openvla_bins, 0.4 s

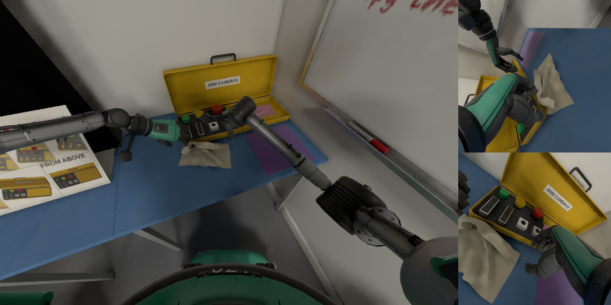R -3 -84 630, -1 57 82, -20 -81 55, 42, tips 15 18 124, 21 75 125, 4 75 125, -13 76 122, -28 77 109. L -201 -34 594, -2 28 96, -99 10 -5, 42, tips 15 -18 124, 21 -75 126, 4 -76 126, -13 -76 121, -27 -78 109. Base. Head 0 46. Camera 1314, 0 -62 -79

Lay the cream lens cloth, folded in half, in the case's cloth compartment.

131 136 119 126 131 133 112 128 128 128 128 128 128 128 128 128 128 128 128 128 128 128 125 132 123 106 99 87 111 128 128 128 128 128 128 128 128 128 128 128 128 128 128 128 128 128 128 128 128
